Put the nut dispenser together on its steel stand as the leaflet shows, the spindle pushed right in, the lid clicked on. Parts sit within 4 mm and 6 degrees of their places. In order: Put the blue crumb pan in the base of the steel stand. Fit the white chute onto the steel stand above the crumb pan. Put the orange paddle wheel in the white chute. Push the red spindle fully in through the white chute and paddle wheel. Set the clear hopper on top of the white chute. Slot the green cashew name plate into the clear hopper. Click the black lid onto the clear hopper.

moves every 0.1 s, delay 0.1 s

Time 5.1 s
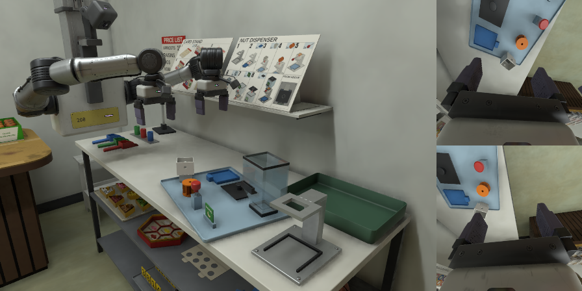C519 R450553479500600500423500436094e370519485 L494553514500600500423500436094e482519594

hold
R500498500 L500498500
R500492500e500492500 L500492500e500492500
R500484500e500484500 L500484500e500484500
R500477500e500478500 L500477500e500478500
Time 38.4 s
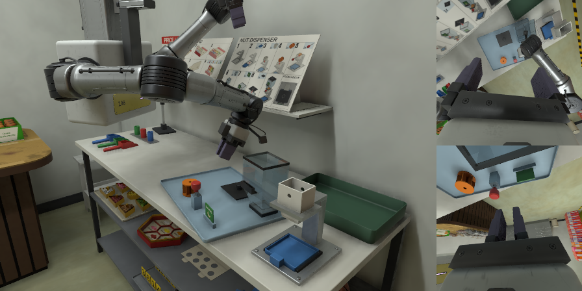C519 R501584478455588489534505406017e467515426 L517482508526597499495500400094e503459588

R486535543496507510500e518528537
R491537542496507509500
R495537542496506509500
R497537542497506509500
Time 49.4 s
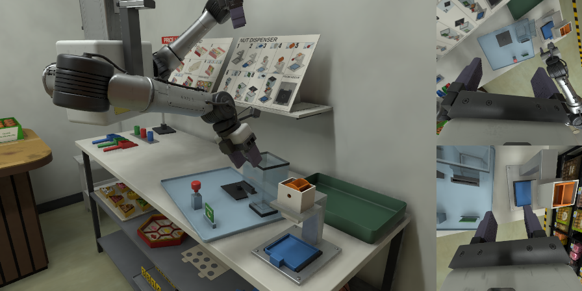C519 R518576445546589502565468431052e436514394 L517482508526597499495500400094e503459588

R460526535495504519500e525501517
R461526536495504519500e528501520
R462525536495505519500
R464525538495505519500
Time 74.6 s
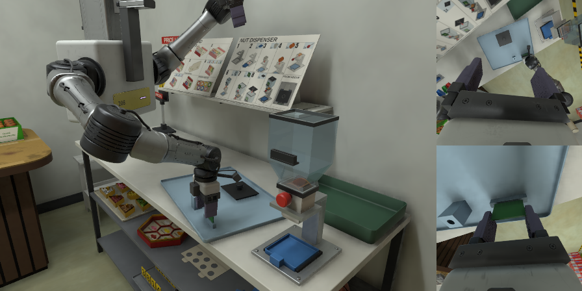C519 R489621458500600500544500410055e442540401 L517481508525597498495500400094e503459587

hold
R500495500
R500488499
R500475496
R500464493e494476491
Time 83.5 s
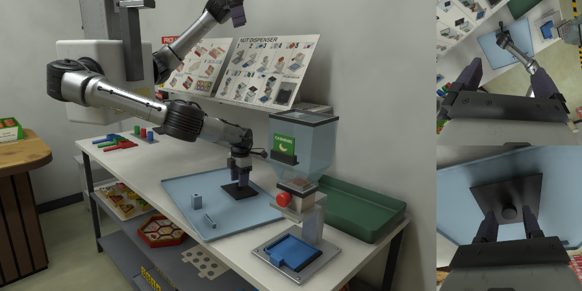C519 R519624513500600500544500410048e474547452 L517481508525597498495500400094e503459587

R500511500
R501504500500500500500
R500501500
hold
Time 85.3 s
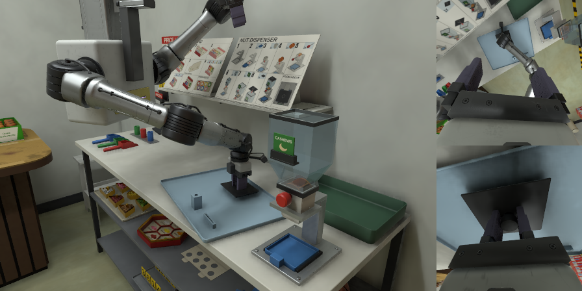C519 R519626513500600500544500410029e474549453 L517481508525597498495500400094e503459587

R502455482
R502452477500498501500
R503451474500497501500e496467473
R504451473500497500500e494466473
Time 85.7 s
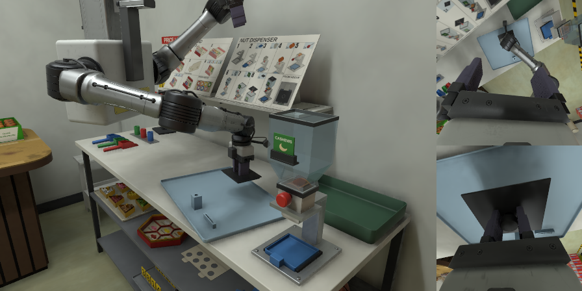C519 R520607505500600500546500411029e474538443 L517481508525597498495500400094e503459587

R504451473500498500500e494468477
R504452473500498500500
R505452472500497500500
R505453471500497501500
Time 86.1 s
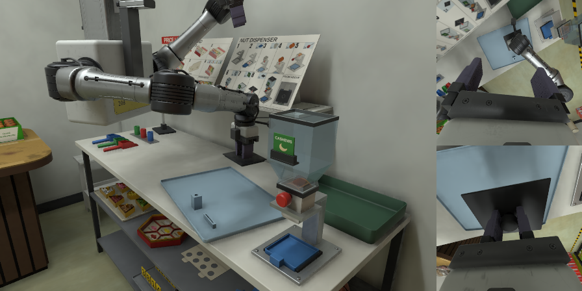C519 R522586493500600500550500413029e471524432 L517481508525597498495500400094e503459587

R506453471500497501500
R507453471500497500500e489472485
R507454470
R507454469499498500500
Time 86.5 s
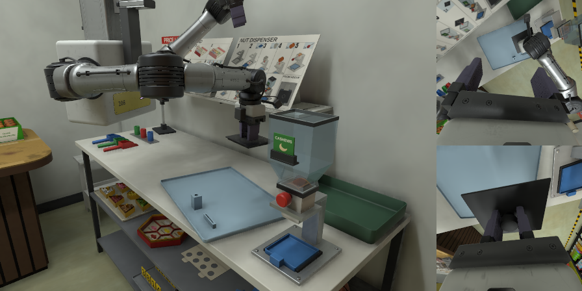C519 R524566481500600501553501415029e466513425 L517481508525597498495500400094e503459587

R508455469499497500500
R509456469500497500500
R510457467500498500500
R511458465500498500500e492479496
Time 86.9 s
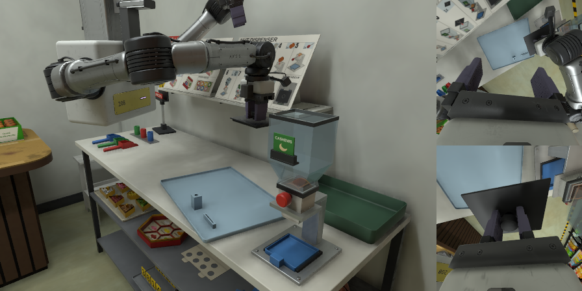C519 R528547467500600500556500417029e462505420 L517481508525597498495500400094e503459587

R512459464500497500500
R513461462
R514465461499498500500
R516469458499497500500
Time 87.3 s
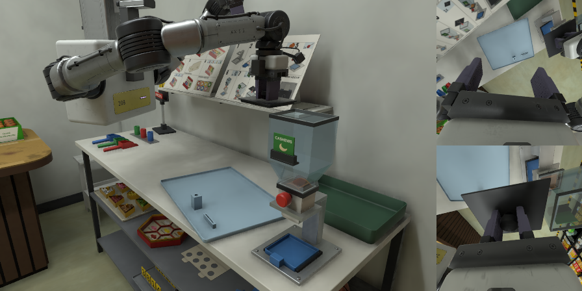C519 R533530452500600501559501419029e459497419 L517481508525597498495500400094e503459587

R519476456
R520484454500498500500
R522496455499497500500
R522507457499497499500
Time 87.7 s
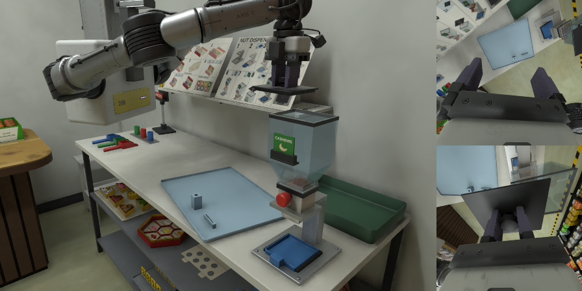C519 R541520432499600501562501422029e461494423 L517481508525597498495500400094e503459587

R518518466
R513522476499499500500
R508519487
R504513496
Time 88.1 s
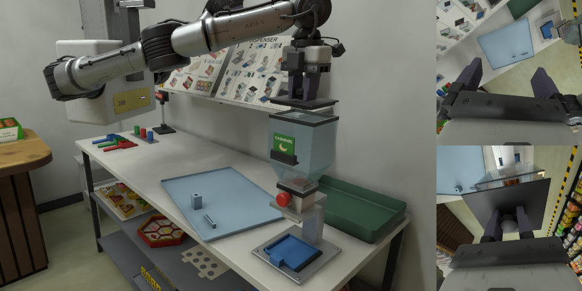C519 R547527419499600501564501423029e468498433 L517481508525597498495500400094e503459587

R501506499
R500503500
hold
hold
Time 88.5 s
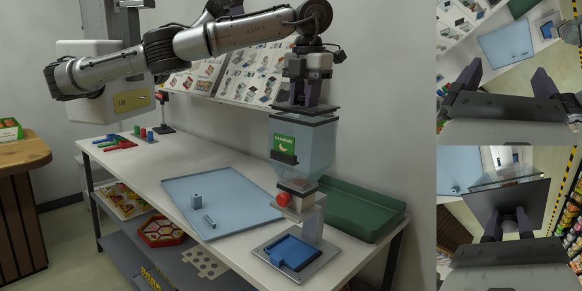C519 R548529419500600500564500423029e469500434 L517481508525597498495500400094e503459587

hold
R501503500
R501506500
R501507500
R500507500
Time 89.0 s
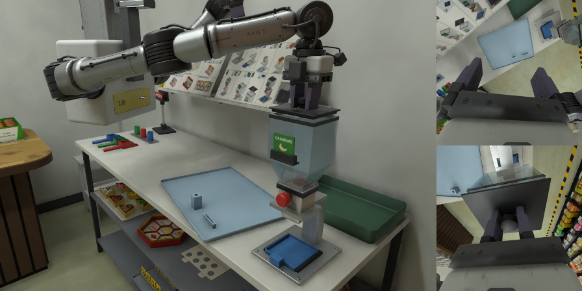C519 R548531419499600500564500423029e469501434 L517481508525597498495500400094e503459587

R500507500
R500508500
R499508500
R498510501e495501491
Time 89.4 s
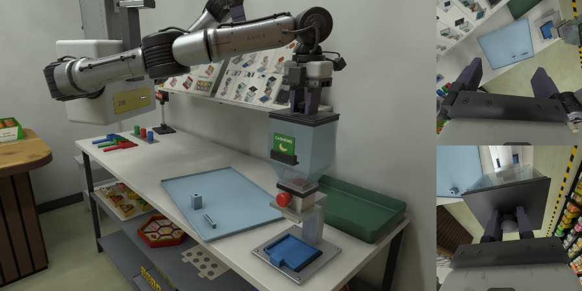C519 R548534419500600500564500423029e469502432 L517481508525597498495500400094e503459587

R498513501
R498515501
R498515501
hold
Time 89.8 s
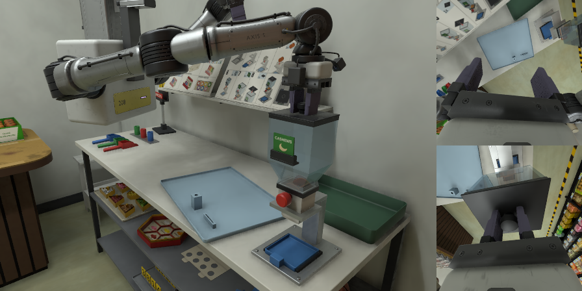C519 R548534419500600500564500423029e467501430 L517481508526597498495500400094e503459588

hold
R498511500500500500500
R499508500
R500504500
R501501500500500500512
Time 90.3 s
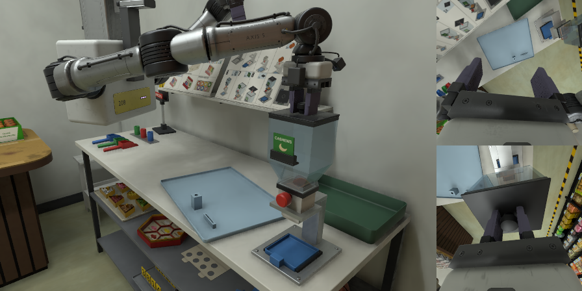C519 R548534419500600500564500423029e467502430 L517481508525597498495500400094e503459587

hold
R500500500
hold
hold
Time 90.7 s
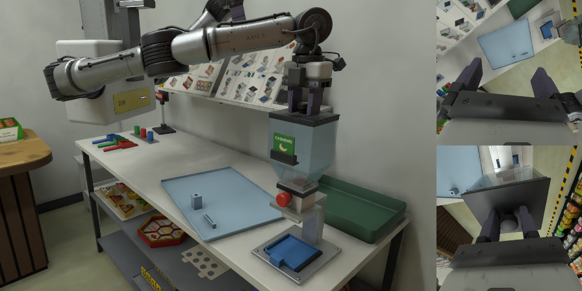C519 R548534419500600500564500423041e468502431 L517481508525597498495500400094e503459587

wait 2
R500496500
R500489499500500500540
R497479499500500500540
R492473497500500500540
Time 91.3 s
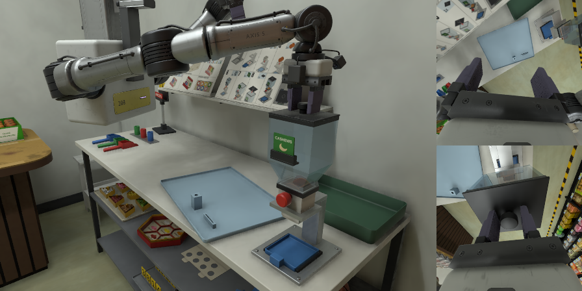C519 R548532419500600500564500423041e468501432 L517481508525597498495500400094e503459587

R482470493500500500540
R471471490500500500540
R460478486500500500535e460486450
R454487484e454490449
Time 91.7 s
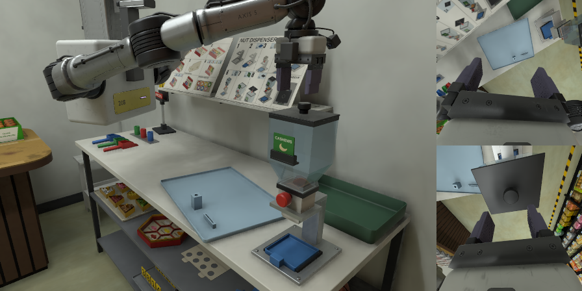C519 R541520417501600500564500423068e462494424 L517481508525597498495500400094e503459587

R451495484
R454499485
R465500489
R478501493
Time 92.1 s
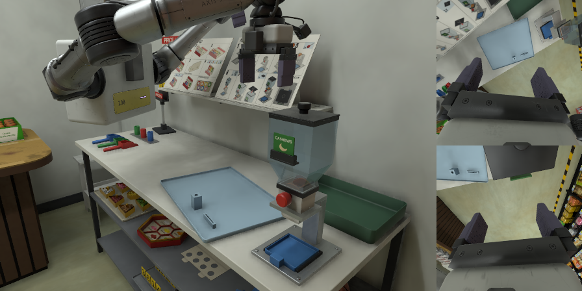C519 R521516410501600500564499423094e442492404 L517481508525597498495500400094e503458588

R490501497
R495501498
hold
hold
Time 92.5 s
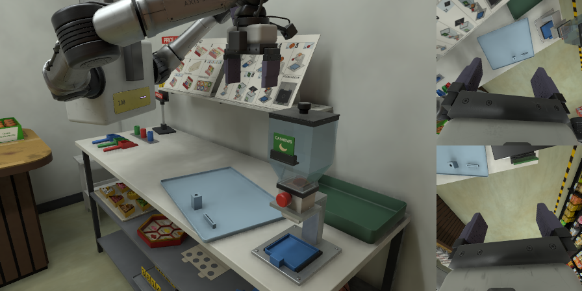C519 R515516408501600500564500423094e437493400 L517481508525597498495500400094e503458588

hold
hold
hold
hold
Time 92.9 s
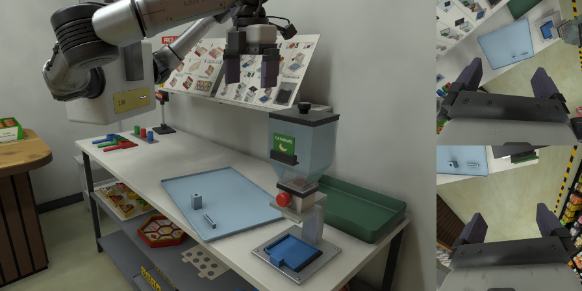C519 R515516408501600500564500423094e437493400 L517481508525597498495500400094e503458587

hold
hold
hold
hold
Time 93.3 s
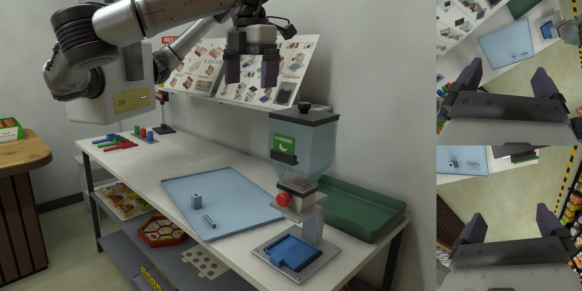C519 R515516408501600500564500423094e437493400 L517481508525597498495500400094e503458587

done
